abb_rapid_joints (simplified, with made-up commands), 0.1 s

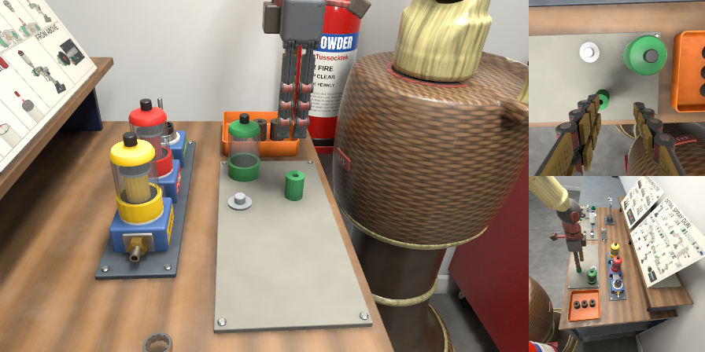R joints -22 -9 38 117 -1 33 34, 381 138 995, 1 -1 -100, -18 -98 1, 43. Torso joints 267. Camera 580 672 1242, -25 -81 -53, -96 27 3
MoveAbsJ [-21.9,-9.2,38.1,117.4,-1.3,33.2,33.6], v10, fine, tool0;
g_MoveTo 43.4;
Set_torso [267.1];

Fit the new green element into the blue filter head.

MoveAbsJ [-25.2,-6.0,40.5,116.0,0.5,28.8,35.6], v300, fine, tool0;
